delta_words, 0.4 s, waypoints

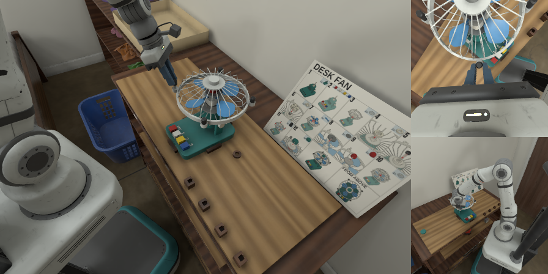R -94 451 597, 36 93 -8, -23 1 -97, 15. Base. Camera 674, 2 78 63, 100 -3 0

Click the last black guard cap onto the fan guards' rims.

R down 13 close 15 B500500500
